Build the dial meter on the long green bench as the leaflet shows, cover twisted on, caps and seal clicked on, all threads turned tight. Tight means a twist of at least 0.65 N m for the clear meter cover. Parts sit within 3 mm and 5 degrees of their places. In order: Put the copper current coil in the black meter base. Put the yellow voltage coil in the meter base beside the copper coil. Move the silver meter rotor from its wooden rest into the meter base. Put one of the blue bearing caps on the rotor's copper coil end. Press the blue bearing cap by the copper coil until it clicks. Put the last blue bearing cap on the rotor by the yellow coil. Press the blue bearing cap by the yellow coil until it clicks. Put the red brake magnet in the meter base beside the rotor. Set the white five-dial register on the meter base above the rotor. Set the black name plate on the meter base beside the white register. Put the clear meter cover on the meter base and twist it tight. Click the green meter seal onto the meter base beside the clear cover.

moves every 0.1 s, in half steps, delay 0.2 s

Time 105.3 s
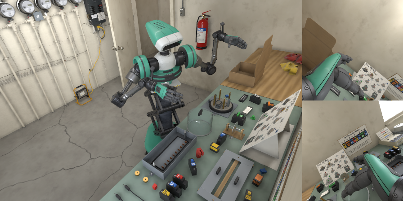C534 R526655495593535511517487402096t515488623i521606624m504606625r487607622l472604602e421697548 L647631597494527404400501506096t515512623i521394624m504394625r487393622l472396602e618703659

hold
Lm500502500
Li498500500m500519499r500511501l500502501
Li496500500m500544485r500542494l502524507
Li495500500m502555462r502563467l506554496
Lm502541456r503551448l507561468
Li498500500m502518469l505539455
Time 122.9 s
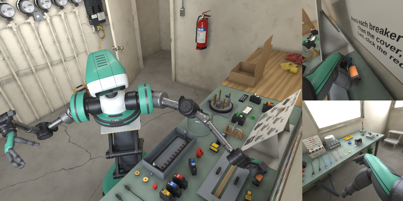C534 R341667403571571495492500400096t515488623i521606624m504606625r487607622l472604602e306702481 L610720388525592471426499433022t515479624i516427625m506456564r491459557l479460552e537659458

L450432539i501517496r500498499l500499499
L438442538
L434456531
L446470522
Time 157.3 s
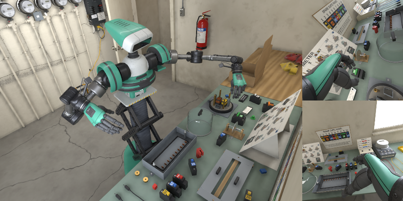C534 R449634417562571534548500412096t515488623i521606624m504606625r487607622l472604602e372664468 L618682512488599498492501600034t515477624i524427625m506428625r490460566l479461560e574648603

L510524425488436528500t501500500i500501500m500501500
L508530426486436526500t500500499i500501500m500501500
L508532432483442523500t500493499i499506499m500505499r500500498l500500499e499514480
L506530441484450518500t500499500i500502500m500502500r499500500l501500500
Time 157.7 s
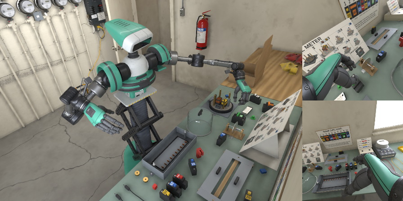C534 R449634417562571534548500412096t515488623i521606624m504606625r487607622l472604602e372664468 L620686495472595484450500587024t515472624i524433625m506433625r490460566l479461560e575652594

L504522458487464514500t500499500i500501500m500501500r499500500
L499516473492476508500t500494498i500504499m500504499r500500499l500499498
L501508487495488503500t500500501i500501500m500501500r501500500l500499500
L499502496498496500500t500495499i500503499m500503499r500500499l500500499
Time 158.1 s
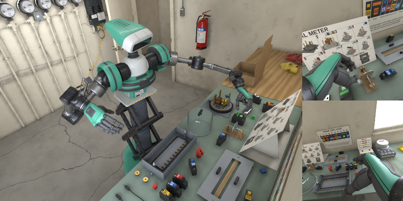C534 R449634417562571534548500412096t515488623i521606624m504606625r487607622l472604602e372664468 L621691484469589466426499567018t515469624i524436625m506437625r490460566l479461560e575655590

Lt500504502i500498501m500498501r500500501l500501501
Lt500503501
hold
hold
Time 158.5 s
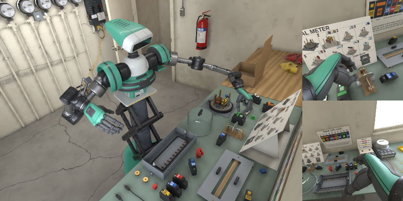C534 R449634417562571534548500412096t515488623i521606624m504606625r487607622l472604602e372664468 L621691483469588464424500564014t515467624i524438625m507438625r490460565l478461559e575655589

hold
L497508495
L489518488
L480532478
L474540471500500502500
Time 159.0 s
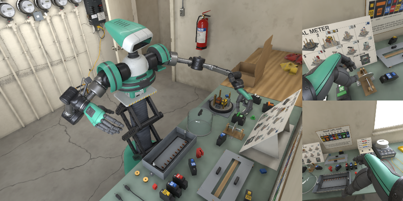C534 R449634417562571534548500412096t515488623i521606624m504606625r487607622l472604602e372664468 L620692482469588464424500565018t515470625i523437625m506437625r490460566l478461559e575656589

L471548468
L470550470
L478542477
L484532485
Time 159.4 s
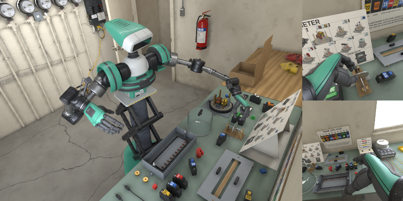C534 R449634417562571534548500412096t515488623i521606624m504606625r487607622l472604602e372664468 L615701477468588464424499565018t515470625i523437625m506437625r490460566l478461559e574659586

L492520492
L495512495
hold
hold
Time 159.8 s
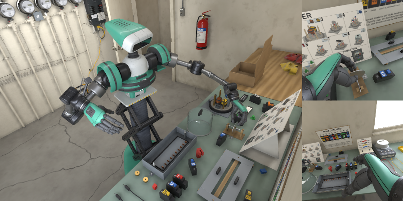C534 R449634417562571534548500412096t515488623i521606624m504606625r487607622l472604602e372664468 L612707474468588464424499565018t515470625i523437625m506437625r490460566l478461559e572662584

L500500500
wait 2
Lt500494500i500505500m500505500
hold
Lt500494500i500506500m500505500
Lt500495500i500506500m500505500
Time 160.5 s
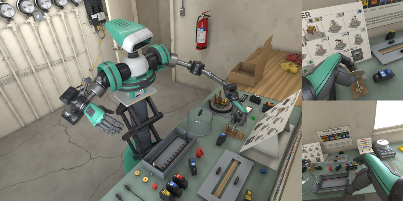C534 R449634417562571534548500412096t515488623i521606624m504606625r487607622l472604602e372664468 L612708474468588464424499565013t515467625i524439626m507439625r490460566l478461559e572662583

Lt500495500i500506500m500505500
Lt500495500i500506500m500505500
Lt500498499i500502499m500501499
Lt500494497i499503498m500503498r500500499
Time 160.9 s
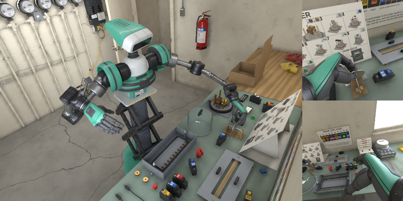C534 R449634417562571534548500412096t515488623i521606624m504606625r487607622l472604602e372664468 L612708474468588464424499565000t515461625i524446626m507445626r490460566l478461559e572662583

Lt501489496i499505498m499504498r500500497l501499498
Lt501488496i499505498m499505498
Li499506498r500500497l501499497
L500498500r500500497
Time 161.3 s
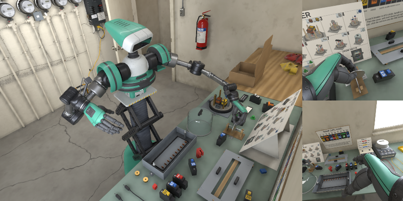C534 R449634417562571534548500412096t515488623i521606624m504606625r487607622l472604602e372664468 L612708474468588464424499565000t515460624i524447626m506446625r490460564l479461558e572662583

L500490502l500500498
L501480506r500500497l500500498
L504464517
L506450533r500499497l500499498
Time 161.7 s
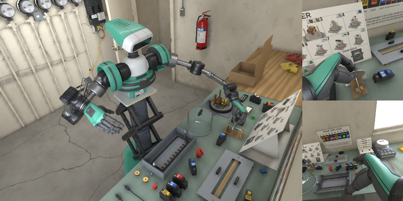C534 R449634417562571534548500412096t515488623i521606624m504606625r487607622l472604602e372664468 L612707474468588464424499565000t515459624i524447625m506447625r490460561l479460555e572662584

L511434553
L512426571r500499498l500499498
L510426588
L506430597r500499498l500499498
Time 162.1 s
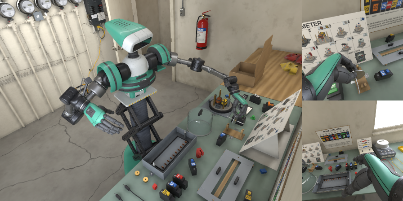C534 R449634417562571534548500412096t515488623i521606624m504606625r487607622l472604602e372664468 L614696481469588464423499564000t515459624i524448625m506447625r490459558l478459553e574658590

L503436602
L500440605
L497446610r499498499
L495450613
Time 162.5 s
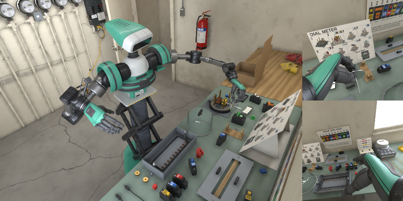C534 R449634417562571534548500412096t515488623i521606624m504606625r487607622l472604602e372664468 L615682501469588464423499564000t515459624i524448625m506447625r490458556l478458551e573650607

L494458615500500502500
L492470615e445412578
L491486610e442422564
L490498599
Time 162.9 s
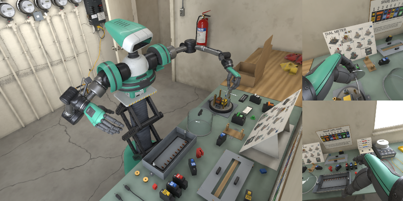C534 R449634417562570534548500412096t515488623i521606624m504606625r487607622l472604602e372664468 L614672523469588464423499564000t515459624i524448625m506447625r490457555l478458551e566634626

L490514577
L495518553
L499520529
L500518515
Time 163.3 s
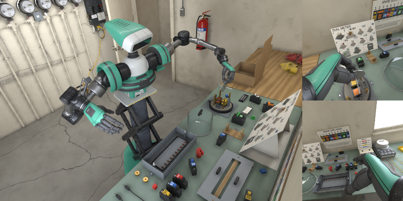C534 R448634417562571534548500412096t515488623i521606624m504606625r487607622l472604602e372664468 L612672541469588464423499564000t515459624i524448625m506447625r490457555l478458551e555620637

hold
hold
hold
hold
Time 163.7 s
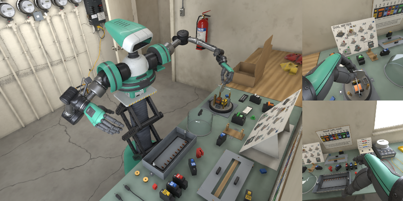C534 R449634417562571534548500412096t515488623i521606624m504606625r487607622l472604602e372664468 L612675544469588464423499564000t515459624i524448625m506447625r490457555l478458551e553619639

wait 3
L500502500500498500500
L500506500500496498500
L500514500497496497500
L500520500495494497500
L502530501497494497500
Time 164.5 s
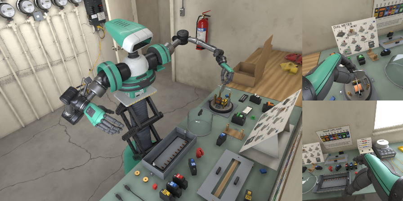C534 R449634417562571534548500412096t515488623i521606624m504606625r487607622l472604602e372664468 L612676544470588463422500563000t515459624i524448625m506447625r490457555l478458551e553619639

L502540501497496497500t502490496i498506497
L500550500
L500552500
L500548500500498500500
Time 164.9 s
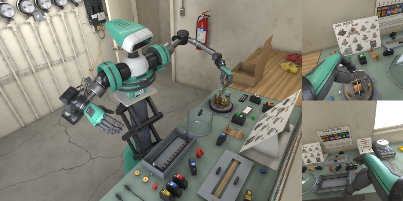C534 R448634417562571534548500412096t515488623i521606624m504606625r487607622l472604602e372664468 L613683544473588460420503560000t515459624i524448625m506447625r490457555l478458551e552619639

L500542500
L500530500
L500520500
hold
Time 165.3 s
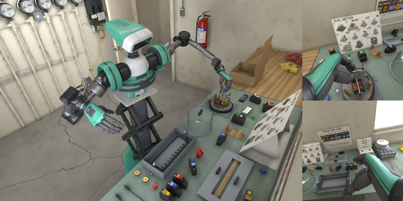C534 R449634417562571534548500412096t515488623i521606624m504606625r487607622l472604602e372664468 L613693544473588460420503560000t515459624i524448625m506447625r490457555l478458551e554622638

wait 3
L500500500
hold
hold
L500500502
hold
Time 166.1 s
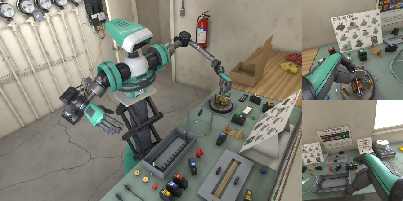C534 R449634417562571534548500412096t515488623i521606624m504606625r487607622l472604602e372664468 L613695544473588460420503560000t515459624i524448625m506447625r490457555l478458551e555623637

L499504502
L499506502
L500510500
L500512500
L500514500
L500514500
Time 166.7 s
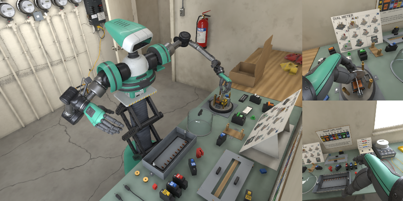C534 R449634417562571534548500412096t515488623i521606624m504606625r487607622l472604602e372664468 L613696545474588460420503560000t515459624i524448625m506447625r490457555l478458551e555623637

L500512500
L500510500
hold
hold
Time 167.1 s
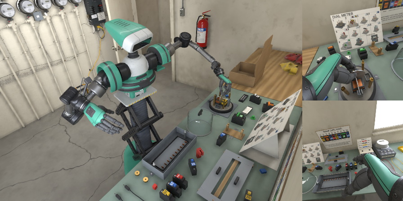C534 R449634417562571534548500412096t515488623i521606624m504606625r487607622l472604602e372664468 L613699545473588460420503560000t515459624i524448625m506447625r490457555l478458551e556624637

hold
Lt501490497m500505497
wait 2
Lt501495498i499503499m500503499
Lt500500499i500501500m499500500
Lt500501500i500499500m500499500
Lt500502500i500498500m500498500
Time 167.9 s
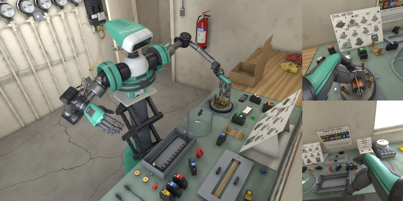C534 R448634417562571534548500412096t515488623i521606624m504606625r487607622l472604602e372664468 L613699545474588460420503560000t515460624i524448625m506447625r490457555l478458551e556624637

Lt500502500i500497500m500498500
Lt500503500i500497500m500497500
Lt500506500i500493500m500494500r500502504l500501503
Lm500494500
